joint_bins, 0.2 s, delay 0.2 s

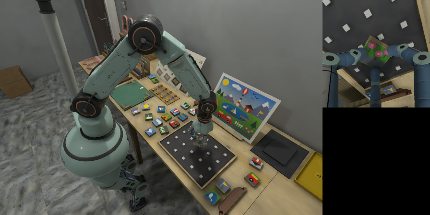R joints 37 33 107 7 34 12, 377 -293 97, 1 0 -100, 59 -81 1, 43, tips 0 -26 145, 28 14 146, -28 14 146. Torso joints 295. Base. Camera -41 -634 805, 37 63 -69, 85 -53 -4

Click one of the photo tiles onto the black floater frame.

137 126 127 129 131 133 51 128 128 128 128 128 128 128 128 128 128 128 128 128
